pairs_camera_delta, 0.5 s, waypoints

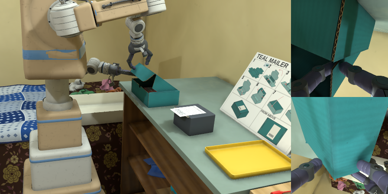R -24 -154 1492, 8 66 75, -92 34 -20, 50, tips 0 -33 146, 0 33 146. L -39 -112 1559, 97 19 -14, 16 -10 98, 3, tips 0 8 145, 0 -12 148. Base. Camera 1336, 5 -94 -34

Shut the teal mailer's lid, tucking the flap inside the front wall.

R: position x=+0 y=+0 z=+1 rotation rx=-0.1 ry=+0.0 rz=-0.1 grip=-1 thumb thumb_x=+0 thumb_y=+0 thumb_z=+0 index index_x=+0 index_y=+0 index_z=+0 | L: position x=-36 y=-16 z=+37 rotation rx=+7.1 ry=+11.8 rz=+8.4 grip=+95 thumb thumb_x=+0 thumb_y=+55 thumb_z=+2 index index_x=+0 index_y=-50 index_z=-1 | base forward=+0 left=+0 turn_left=+0.0
